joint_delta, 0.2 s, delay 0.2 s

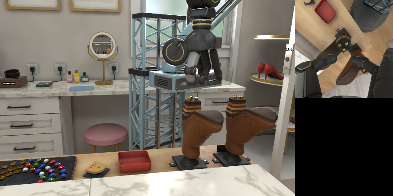R joints -35 43 -91 127 50 65 166, 453 -258 295, 0 0 -100, -36 93 0, 37, tips 0 -32 158, 30 122 159, 0 29 160, -30 122 159. Torso joints 519. Camera 987 -836 436, -80 56 -24, 57 82 1

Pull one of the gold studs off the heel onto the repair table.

R525525537527551473450486t500506500i500503498m500491500r500503498
